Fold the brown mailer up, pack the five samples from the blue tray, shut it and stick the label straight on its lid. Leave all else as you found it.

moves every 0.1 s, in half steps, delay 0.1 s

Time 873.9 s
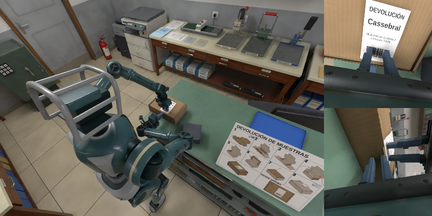C550 R479716418558526577515403521014e516689348 L485712426505600507580501440025e417621432

L529490540
L523510529
L508524513
L500520502
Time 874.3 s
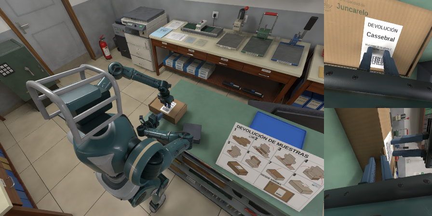C550 R479716418558526577516403521014e516689348 L490712432505600507580500440025e420624432

hold
hold
L500510500
L500498502
L503486506
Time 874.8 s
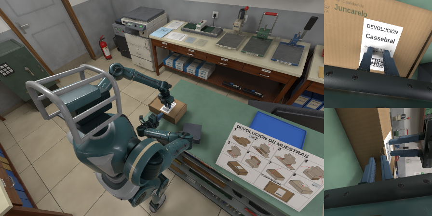C550 R479716418558526577516403521014e516689348 L490712432505600507580500440025e420624432

R500500500 L515484522
L526492533
L519512525
L507526509
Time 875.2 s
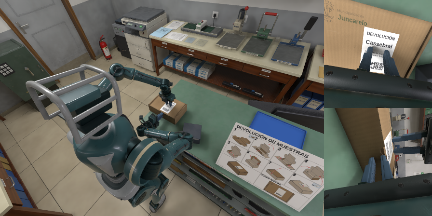C550 R479716418558526577516403521014e516689348 L493712437505600506580500440025e422626432

L500520502
L500514500
hold
L500512500
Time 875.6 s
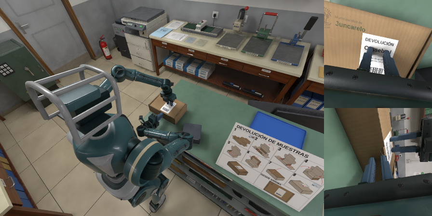C550 R478716418558526577516403521014e516689348 L493712437505600507580500440025e422627432

L500500500e500492498
L503488504
L514484520
L522490531
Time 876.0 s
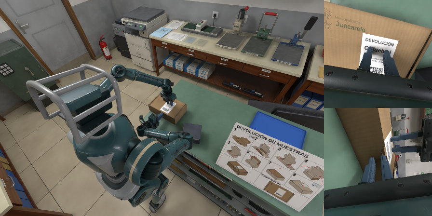C550 R479717418558526577516403521014e516689348 L494711438505600507580500440025e423627431

L517512522
L509526509
L502520500
L500514500
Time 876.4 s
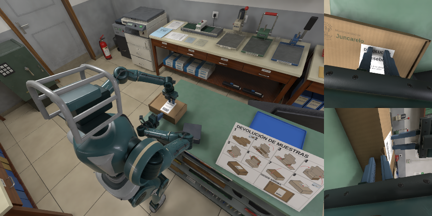C550 R478716418558526577515403521014e516688348 L497712442505600507580500440025e425630430

hold
hold
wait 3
L500474500
L496432501e484456500
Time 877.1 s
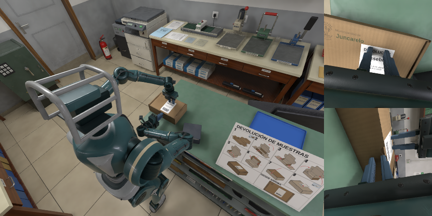C550 R479716418558526577516403521014e516689348 L497712442504600507580501440025e425629430

L487402508e471438503
L472404511e463442506
L464410518e455448509
L461420521
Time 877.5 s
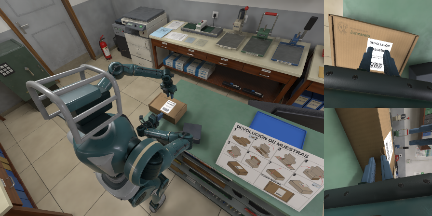C550 R479716418558526577516403521014e516689348 L493693444505600507580500440025e417617431

L474450515
L489484505500500500500
L500500500
hold
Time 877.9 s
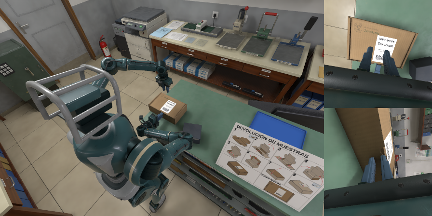C550 R479716418558526577516403521014e516689348 L489684446505600507580500440025e413614432

R502496496500500500504
R513480473
R526460449500500500504
R537444444
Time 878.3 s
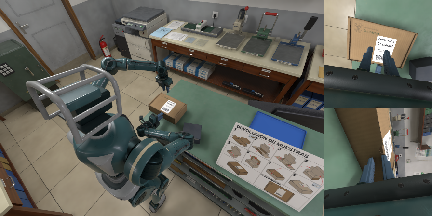C550 R481713414558526577516403521022e520687345 L489684446505600507580500440025e413614432

R540436453500502500504
R541432459500502500500e540496453
R541432461500500500504e532516433
R541430459e525524428
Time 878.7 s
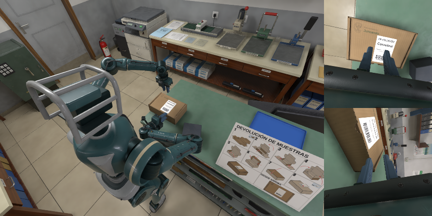C550 R489700404558527577516404521030e530686335 L489684446505600507580500440025e413614432

R539434462e518520438
R525460477e509514461
R509486491e502506486
Re498502500
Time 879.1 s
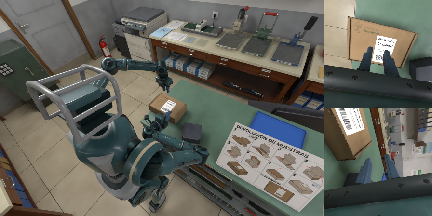C550 R496689398557527577516404521030e532689326 L489684446505600507580500440025e413614432

hold
hold
hold
hold
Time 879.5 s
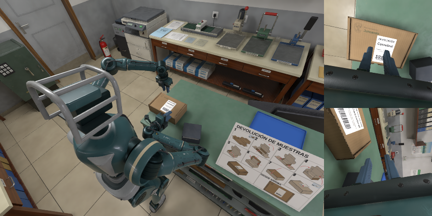C550 R496689398558526577516403521030e532689326 L489684446505600507580500440025e413614432

hold
hold
hold
hold
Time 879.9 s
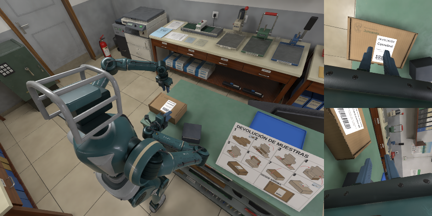C550 R496689398558526577516403521030e532689326 L489684446505600507580500440025e413614432

hold
hold
hold
hold
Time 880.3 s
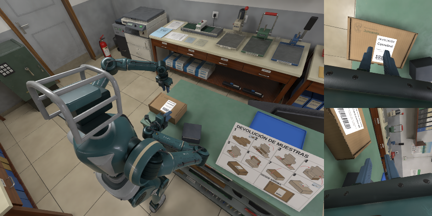C550 R496689398558526577516403521030e532689326 L489684446505600507580500440025e413614432

done
